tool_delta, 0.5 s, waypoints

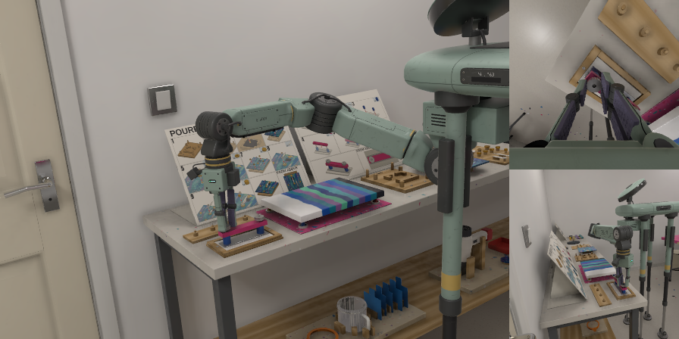R -117 469 1234, 0 100 0, 36 0 93, 23. Base. Camera 539, -2 26 96, 100 9 0

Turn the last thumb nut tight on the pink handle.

R500501501500500625497 B500500500
